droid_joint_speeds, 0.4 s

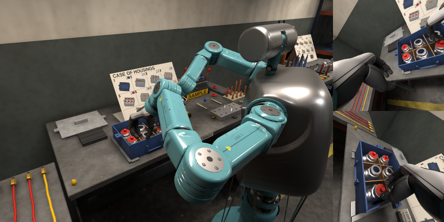R joints 119 2 -109 98 67 -65 90, 504 81 953, 0 1 -100, 97 25 0, 24, tips 15 28 124, 21 66 125, 4 67 126. L joints 108 75 -81 129 72 -80 55, 468 303 1032, 0 0 -100, -100 0 0, 22, tips 15 -28 124, 21 -65 126, 4 -66 126. Torso joints 246. Base. Camera 116 828 1463, 39 -80 -47, -90 -44 0

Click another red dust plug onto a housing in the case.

[0.24, 0.55, 0.07, 0.47, 0.17, -0.11, -0.07, 0.74, 0.000, 0.000, 0.000, 0.000, 0.000, 0.000, 0.000, -0.002, -0.003, -0.02, 0.00, -0.02, 0.00, -0.02, 0.02, 0.00, 0.77, 0.000, 0.000, 0.000, 0.000, 0.000, 0.000, 0.000, 0.000, 0.000, 0.008, 0.000, 0.000, 0.000]
